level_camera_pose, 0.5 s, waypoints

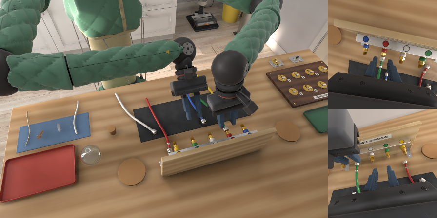R 104 567 386, 20 65 -73, -96 -1 -27, 26. L 206 562 355, 19 97 -16, -95 14 -27, 28. Camera 675, 1 81 59, 100 -1 0
R526642347520565427404499473026 L552640339519597484405514473028

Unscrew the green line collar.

R549643353522560423404500473026 L552641339
